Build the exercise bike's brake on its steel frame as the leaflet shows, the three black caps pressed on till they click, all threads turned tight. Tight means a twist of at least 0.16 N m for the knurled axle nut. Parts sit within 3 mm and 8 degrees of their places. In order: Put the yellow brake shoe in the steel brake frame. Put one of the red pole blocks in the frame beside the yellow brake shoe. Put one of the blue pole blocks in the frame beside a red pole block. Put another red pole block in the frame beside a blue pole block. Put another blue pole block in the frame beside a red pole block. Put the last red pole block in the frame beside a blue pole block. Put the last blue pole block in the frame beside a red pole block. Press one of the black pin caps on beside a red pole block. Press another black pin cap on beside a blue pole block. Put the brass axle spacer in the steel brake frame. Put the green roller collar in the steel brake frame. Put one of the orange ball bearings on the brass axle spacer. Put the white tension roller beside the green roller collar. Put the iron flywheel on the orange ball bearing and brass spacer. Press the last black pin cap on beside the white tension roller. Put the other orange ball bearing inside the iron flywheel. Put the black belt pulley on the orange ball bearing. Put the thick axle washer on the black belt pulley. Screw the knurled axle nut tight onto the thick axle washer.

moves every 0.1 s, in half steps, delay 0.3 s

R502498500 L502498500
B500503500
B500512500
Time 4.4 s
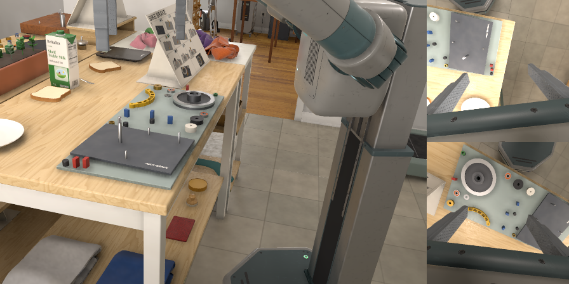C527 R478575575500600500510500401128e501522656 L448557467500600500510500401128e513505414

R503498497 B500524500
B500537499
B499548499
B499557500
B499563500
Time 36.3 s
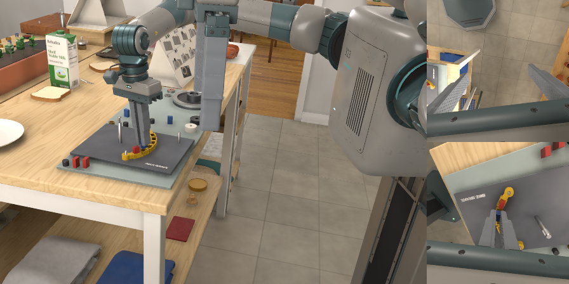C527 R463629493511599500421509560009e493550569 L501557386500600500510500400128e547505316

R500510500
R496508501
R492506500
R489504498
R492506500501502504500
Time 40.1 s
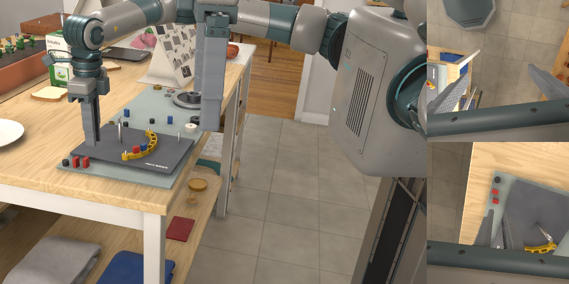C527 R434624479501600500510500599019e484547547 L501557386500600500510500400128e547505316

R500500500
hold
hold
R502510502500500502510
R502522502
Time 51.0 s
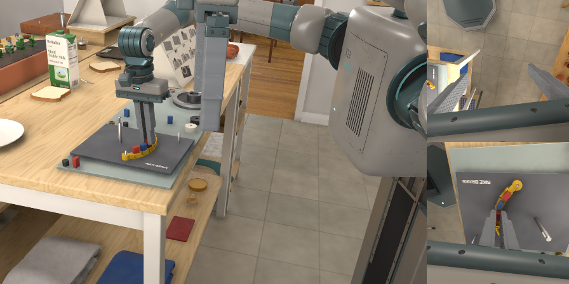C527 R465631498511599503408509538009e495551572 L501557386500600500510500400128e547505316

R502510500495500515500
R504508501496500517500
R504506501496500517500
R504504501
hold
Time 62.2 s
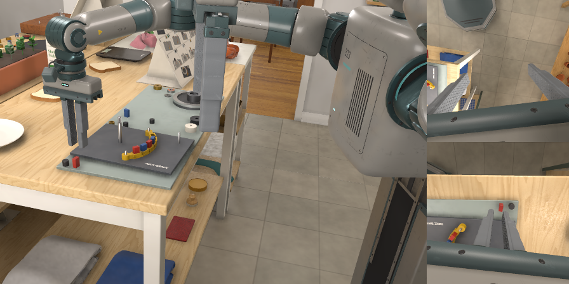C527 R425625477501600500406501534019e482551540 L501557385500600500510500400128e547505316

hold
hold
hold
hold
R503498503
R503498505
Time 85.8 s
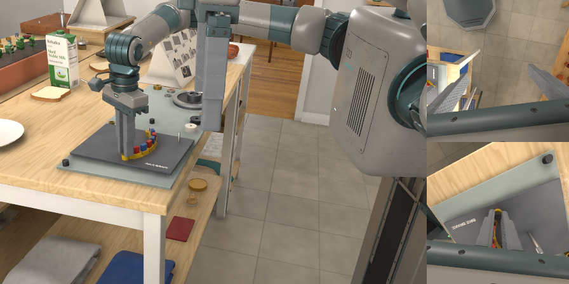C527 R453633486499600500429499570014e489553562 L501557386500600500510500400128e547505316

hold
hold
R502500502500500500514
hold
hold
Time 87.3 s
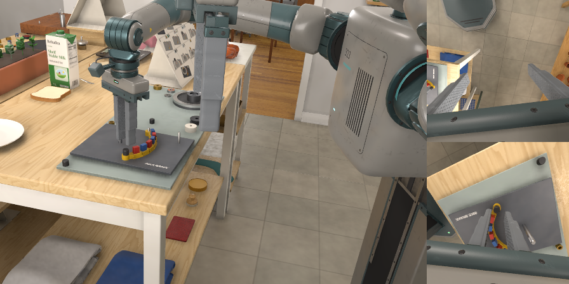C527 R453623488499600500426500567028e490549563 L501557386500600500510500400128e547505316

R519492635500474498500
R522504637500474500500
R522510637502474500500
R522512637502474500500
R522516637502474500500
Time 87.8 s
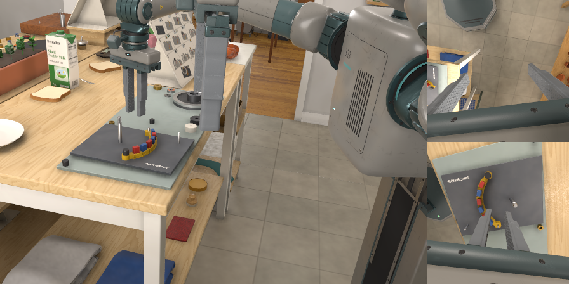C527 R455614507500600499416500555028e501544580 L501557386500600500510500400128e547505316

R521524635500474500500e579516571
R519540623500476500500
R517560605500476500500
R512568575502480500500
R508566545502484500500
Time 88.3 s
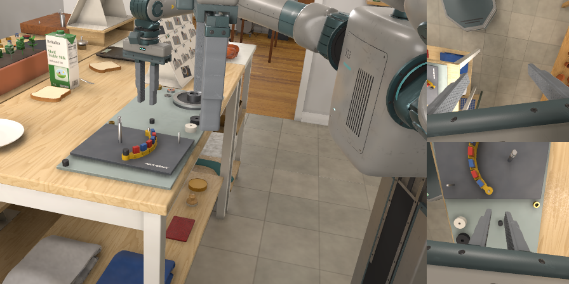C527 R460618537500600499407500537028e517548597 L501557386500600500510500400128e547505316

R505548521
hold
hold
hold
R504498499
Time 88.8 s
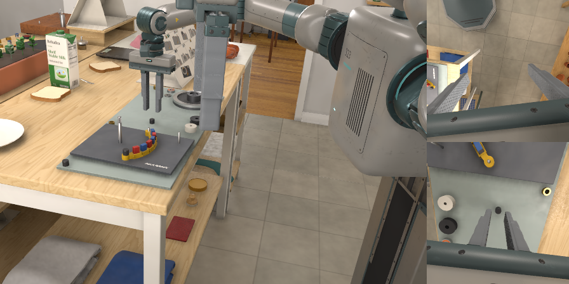C527 R461630549500600500403501526028e526553604 L501557386500600500510500400128e547505316

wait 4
R502498498
hold
hold
hold
R502510498500492500500
R502522498500484500500
R502532498500478500500
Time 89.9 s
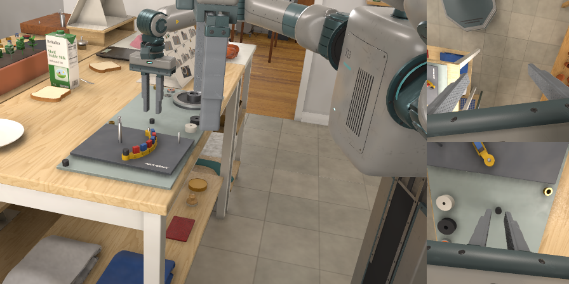C527 R461631549500600500403500526028e526553604 L501557386500600500510500400128e547505316

R502536498500478500500
R502534500
R502530500
R502522500
hold
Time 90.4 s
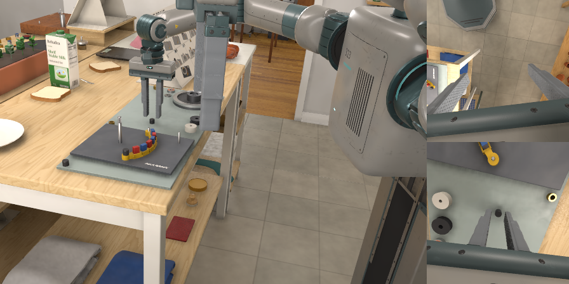C527 R461635549501600500401501517028e525555604 L501557386500600500510500400128e547505316

hold
hold
hold
R502498500500498500472
hold
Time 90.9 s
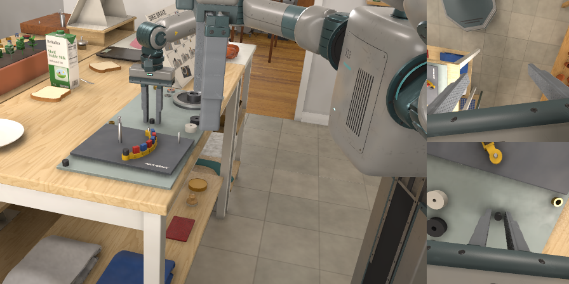C527 R461639549501600500401501513028e525557603 L501557386500600500510500400128e547505316

hold
hold
R503484493500498502500
R503458485500492502500
R504438460500480502500
R506428423500466500500e461470472 Le496502501
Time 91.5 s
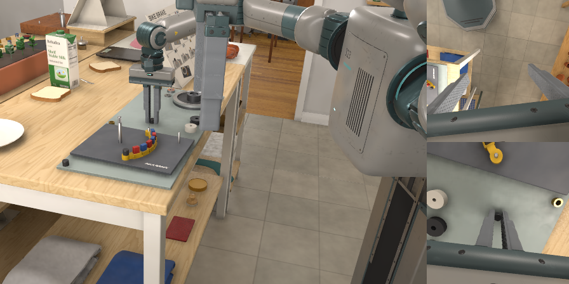C527 R461639549501600500401501512015e525557603 L501557386500600500510500400128e547505316

R509438390500454500500e441470454
R508452369500450500500e425476439
R508478379500454500500e429484438
R506502407500464498500e441498447
R506516443500476500500
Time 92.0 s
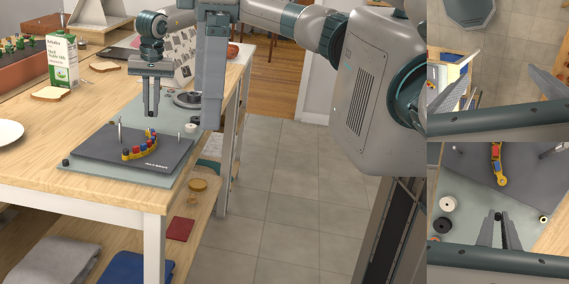C527 R462629537499600500400499494015e521553600 L501557386500600500510500400128e547505316

R504514472
R504508489
hold
R502498498498500500500
R502498500
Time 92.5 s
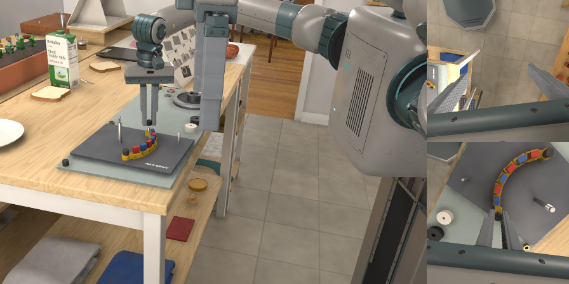C527 R462629522500600501403500474015e511552592 L501557386500600500510500400128e547505316

R502498500
hold
R502502498
R502506498
R502510498
R502512500
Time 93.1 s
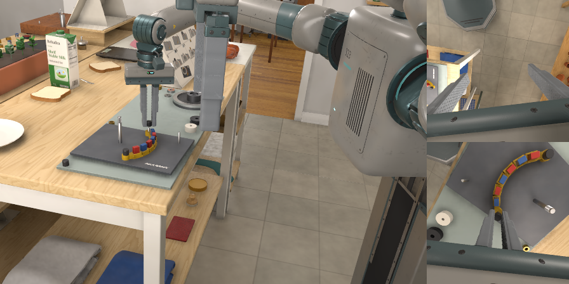C527 R462629522500600500404500474015e511552592 L501557386500600500510500400128e547505316

R502512500
R502514500
R502514500
R502514500
R502514500
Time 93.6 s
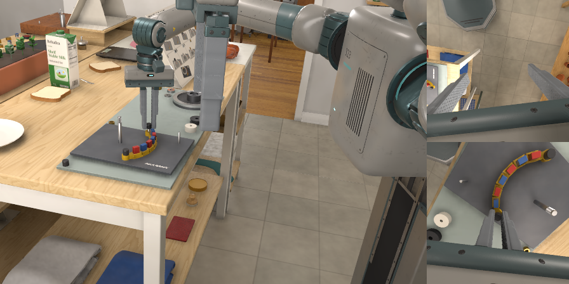C527 R462631522500600500404500474015e511553592 L501557386500600500510500400128e547505316

R502514500
R502520500
R502522500500500498500
R500500500500500500500
hold
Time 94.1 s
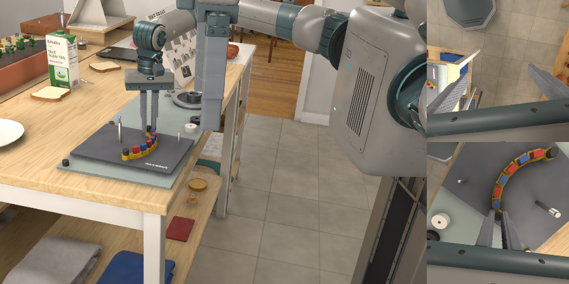C527 R462633522499600500404499474015e511554591 L501557386500600500510500400128e547505316

hold
hold
hold
hold
R502498500500500500500
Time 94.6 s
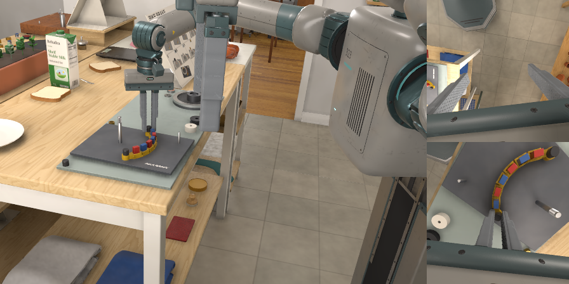C527 R462633522500600500404500474014e510554591 L501557386500600500510500400128e547505316

hold
hold
hold
hold
hold
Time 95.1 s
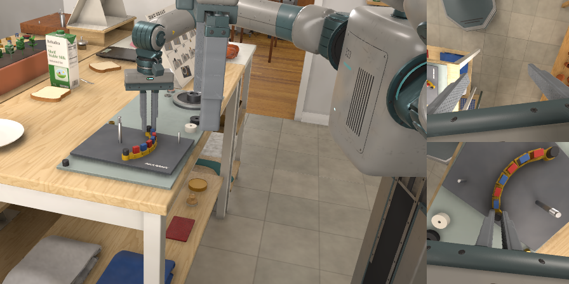C527 R462633522500600500404500473014e510554591 L501557386500600500510500400128e547505316

hold
hold
hold
R502498500500500500516
hold
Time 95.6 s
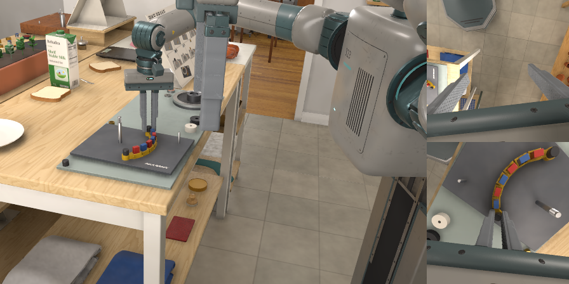C527 R462633522500600500404500473014e510554591 L501557386500600500510500400128e547505316

hold
hold
R500484500500502500500
R497460503500506500500
R477444515500516502500
R444442535500532502500
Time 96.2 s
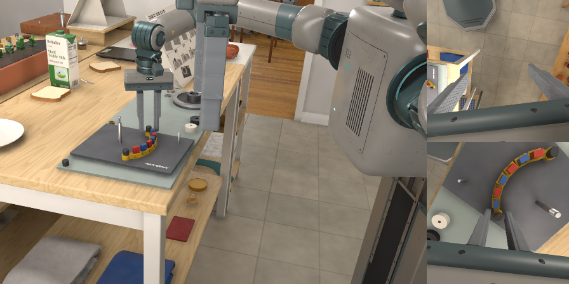C527 R462633522500600500404500473030e510554591 L501557386500600500510500400128e547505316

R412456556500544500500
R390474569500552500500
R383496575500554500500
R385512574502552502500
R401526563502546502500e465510463
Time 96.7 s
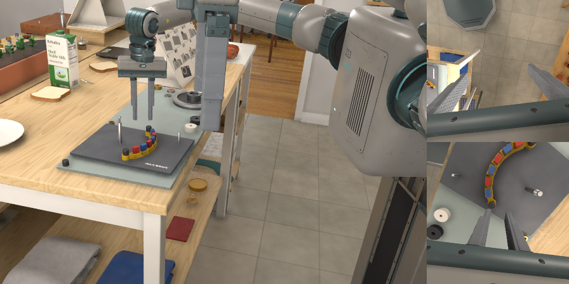C527 R455625526500600500401500487030e510551591 L501557386500600500510500400128e547505316

R428536546502536502500
R459536527502524502500
hold
hold
hold
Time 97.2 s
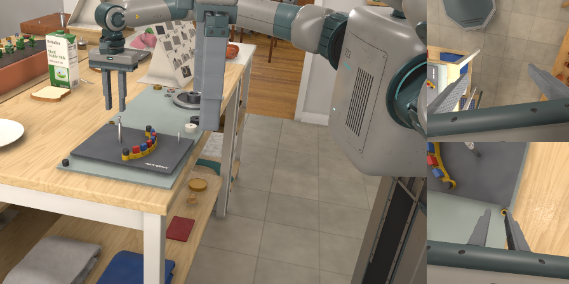C527 R434627539501600500402501520030e505552586 L501557386500600500510500400128e547505316

hold
hold
R500512500
R500524500
R500534500
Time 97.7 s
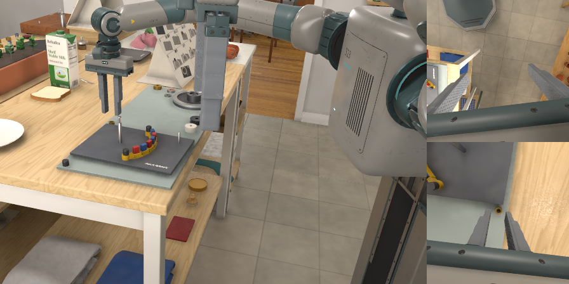C527 R432630541501600500403500526030e504553585 L501557386500600500510500400128e547505316

R500538500
R502536500498500502500
R502532500
R502522500
R502512500
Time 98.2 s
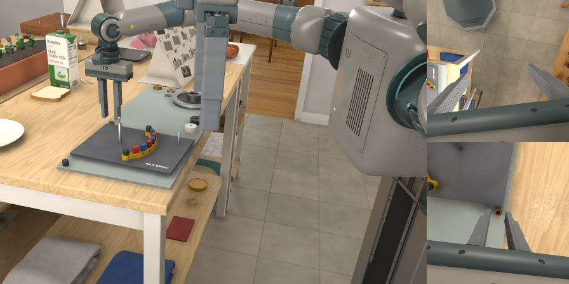C527 R431635541501600501403500526030e504556584 L501557386500600500510500400128e547505316

hold
hold
hold
R502498500500500500469
hold
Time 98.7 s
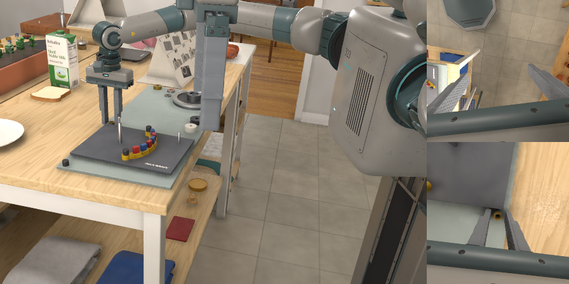C527 R431640541500600500403500526030e504558584 L501557386500600500510500400128e547505316

hold
hold
R502494500
R503474497
R506452490
R514428470
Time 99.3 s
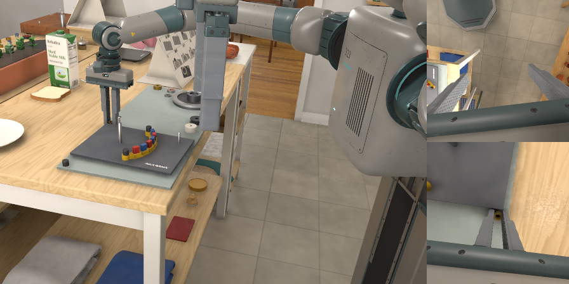C527 R431640541500600500403500526017e504558584 L501557386500600500510500400128e547505316

R523416446
R532414423
R539420408e477458470
R543426398
R544432394
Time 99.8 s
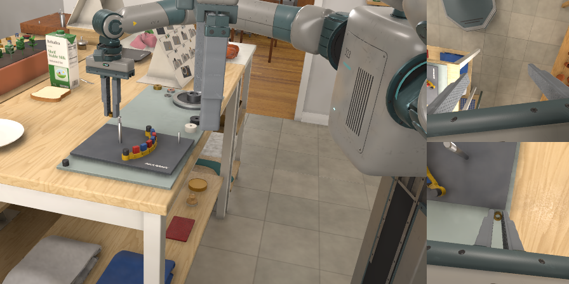C527 R433629536499600500403499526017e504554584 L501557386500600500510500400128e547505316

R544442394
R542456401
R536480421
R527500445
R516510470
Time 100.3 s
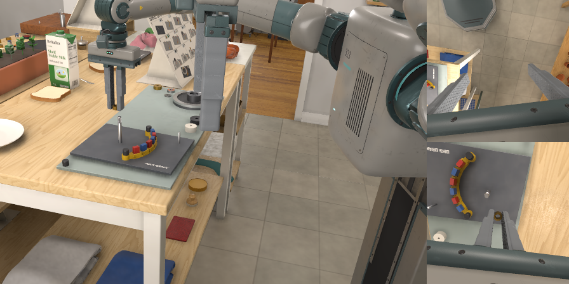C527 R441616516499600500403499526017e500546579 L501557386500600500510500400128e547505316

hold
hold
hold
R502498500
hold
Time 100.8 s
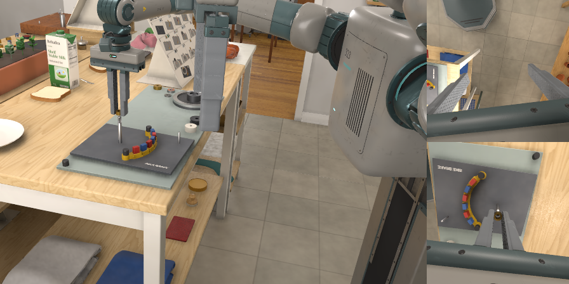C527 R445616507500600500403500526017e497546575 L501557386500600500510500400128e547505316

R502500500
R502504502
R502508502
R502510502
R502512502500500498500
R500512500499500494500
R500512500498500492500
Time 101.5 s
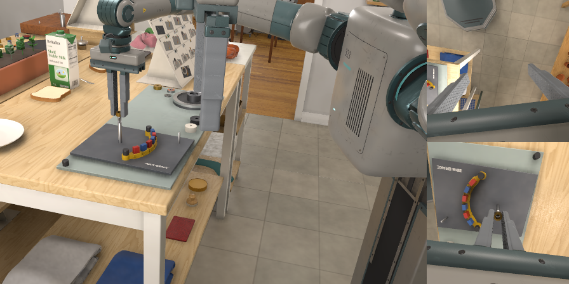C527 R445617507500600500403500526017e497546575 L501557386500600500510500400128e547505316

R500512500498500490500
R502512500498500490500
R502514500498500490500
R500514500
R500512500
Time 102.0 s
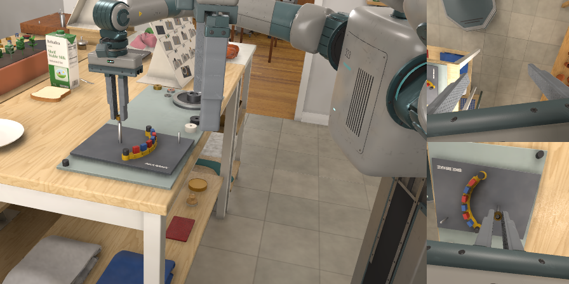C527 R445619507504600499403505526017e496548574 L501557386500600500510500400128e547505316

R502508500
R504504499501500504500
R504504501502500508500
R502504502503500514500
R502504502503500516500
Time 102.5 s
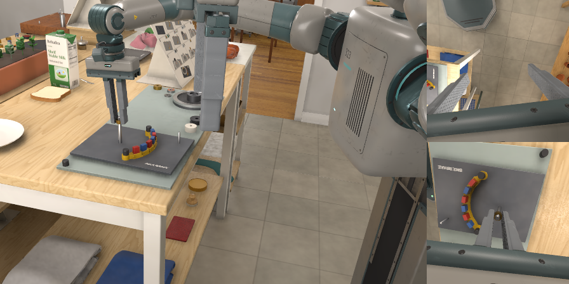C527 R445622507508600498404508526017e495550572 L501557386500600500510500400128e547505316

hold
hold
hold
hold
hold
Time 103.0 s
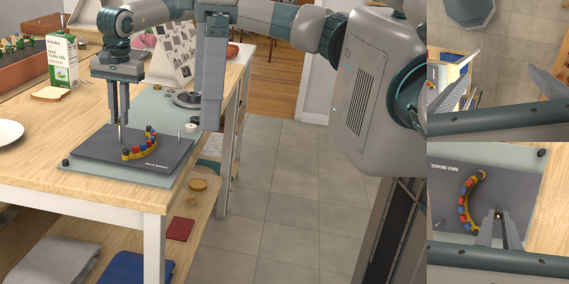C527 R445623507501600500403501526017e497550574 L501557386500600500510500400128e547505316

hold
hold
R502498502
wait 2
R502516502
R502536502e494514493
R502554502
R502562500
R502560500
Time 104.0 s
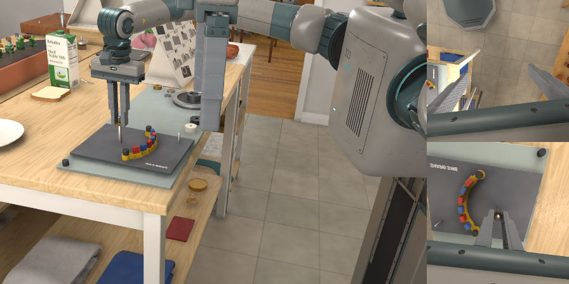C527 R445623507500600500403500526017e497550575 L501557386500600500510500400128e547505316

R502552502
R502534502
hold
hold
hold
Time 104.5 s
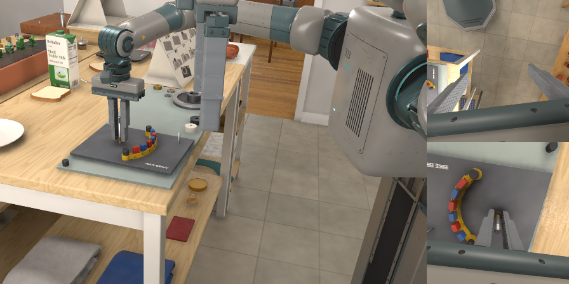C527 R445636507500600500403500526017e496555574 L501557386500600500510500400128e547505316

R502500500500500500511
hold
hold
hold
R502492500
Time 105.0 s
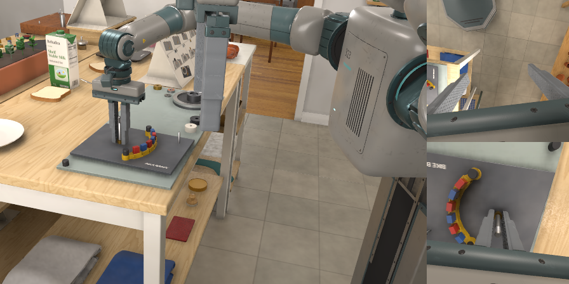C527 R445637507500600500403500526028e496556574 L501557386500600500510500400128e547505316

R502470500
R502440500
R502402500
R505378505
R519380531e522438524
R538402563500502500500e542450550
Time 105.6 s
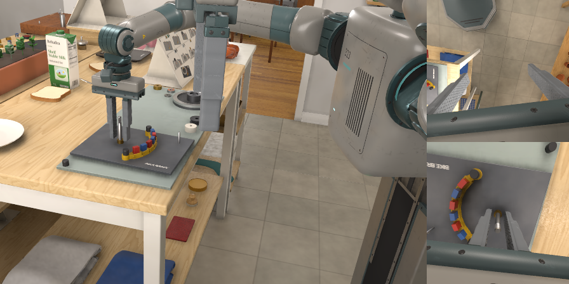C527 R445632507500600500403500526028e496555574 L501557386500600500510500400128e547505316

R558440596
R570472616500504500500
R577496627
R578508630502504498500
R580512630502504498500
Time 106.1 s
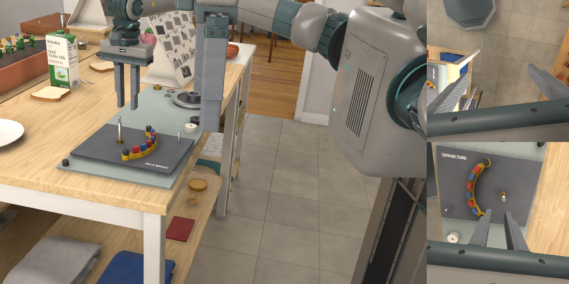C527 R450613517499600500404500526028e503544582 L501557385500600500510500400128e547505316

R580514630502506498500
R582512630
R580512630500504500500
R580512630500504500500
R580514630500504500500
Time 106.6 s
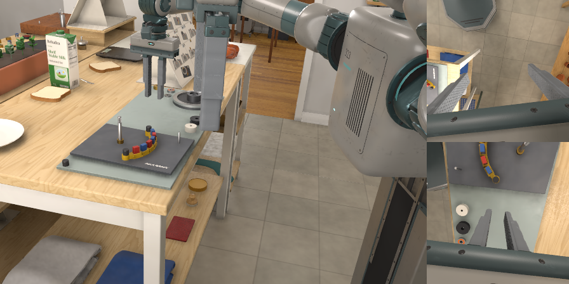C527 R465615543500600500404500529028e523548602 L501557386500600500510500400128e547505316

R582514630502506498500
R580514630
R580512630502504498500
R580512630500504500500
R580512630500504500500
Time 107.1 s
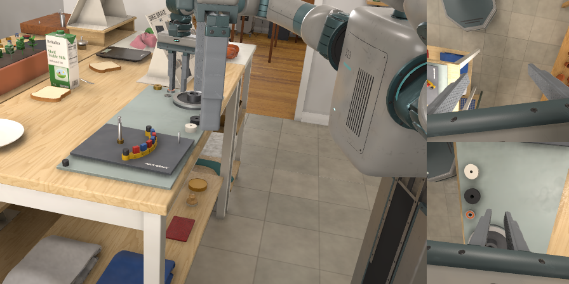C527 R480618569500600500405500532028e549553616 L501557386500600500510500400128e547505316

R582514630502504500500
R579514628502504500500e611520511 Le496500501
R579516628502506500500e608522505
R576522623e594524500
R572532613
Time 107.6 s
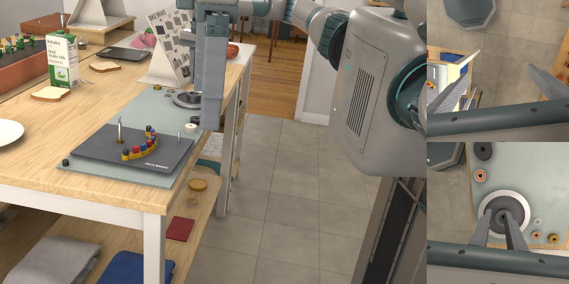C527 R496621595500600500406500535028e574557622 L501557386500600500510500400128e547505316

R556540588502504500500
R539542559
R521530530
hold
R505504503
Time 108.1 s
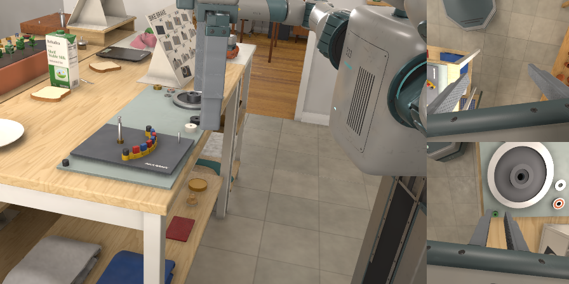C527 R509627617500600500407500537028e593560622 L501557386500600500510500400128e547505316

hold
R504498499
hold
hold
hold
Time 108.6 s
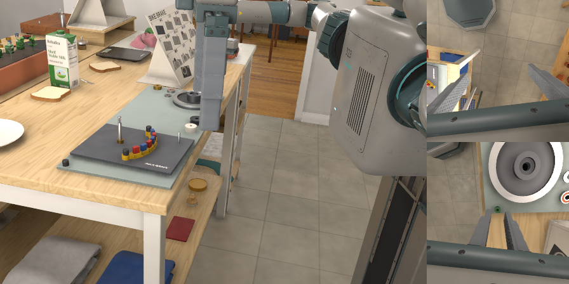C527 R511630620500600500407500538028e596561622 L501557386500600500510500400128e547505316

R501496496
hold
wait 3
R502510498
R502524498
R502534498
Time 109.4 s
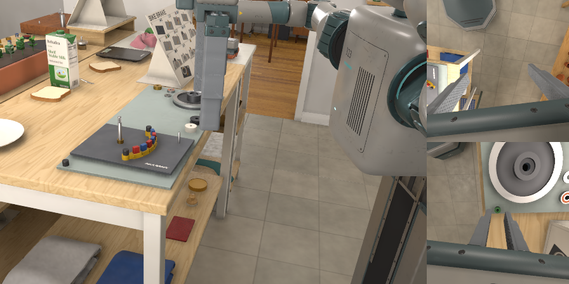C527 R511630620500600500407500538028e596561622 L501557386500600500510500400128e547505316

R502538498
R502536498
R503534497
R502522498
hold
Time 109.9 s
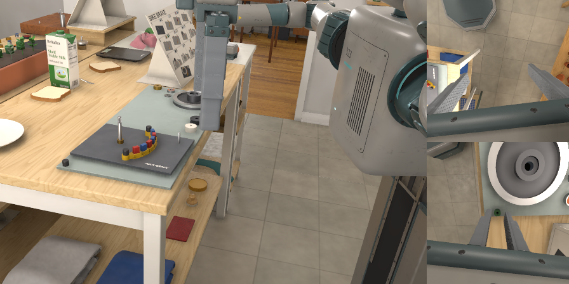C527 R511635620500600500407500538028e595560622 L501557386500600500510500400128e547505316

hold
hold
hold
R504498499500500500472
hold
hold
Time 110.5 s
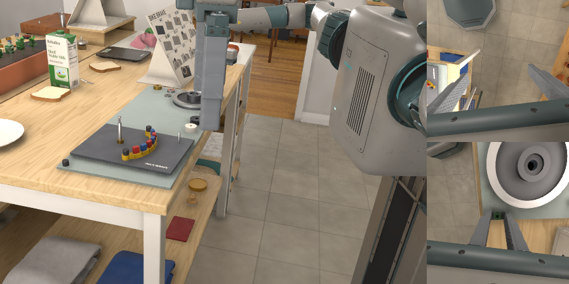C527 R511639620500600500407500538028e595560622 L501557386500600500510500400128e547505316

R502498498
R501484494
R499462484
R491444459e490506500
R483440422
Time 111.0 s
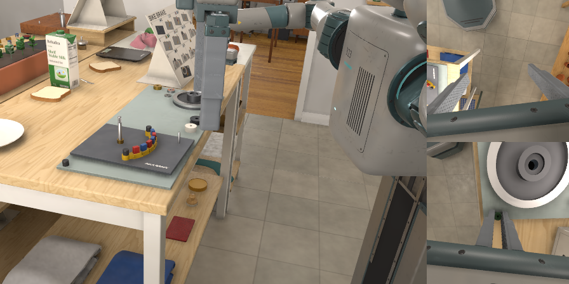C527 R511639620500600500407500538014e595560622 L501557386500600500510500400128e547505316

R476450389
R471462367
R469474357
R468478353
R468482351
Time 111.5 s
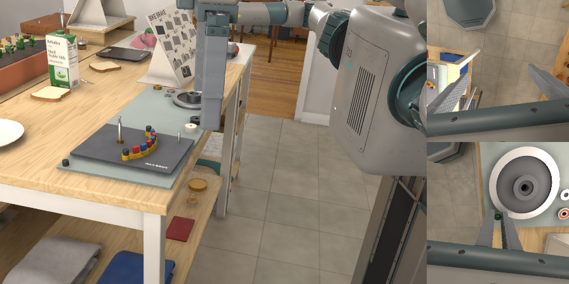C527 R508630608500600501407500538014e593560622 L501557386500600500510500400128e547505316

R468484351
R468484352
R468484352
R469484351
R468482352e365478462
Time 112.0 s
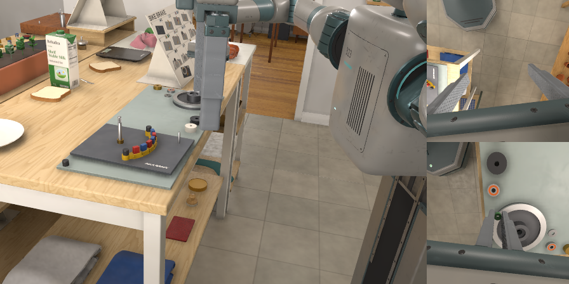C527 R501627579500600501407500538014e576557622 L501557386500600500510500400128e547505316

R468482352e359474453
R468482352e354472442
R468484352e354470432
R468484353
R468490355
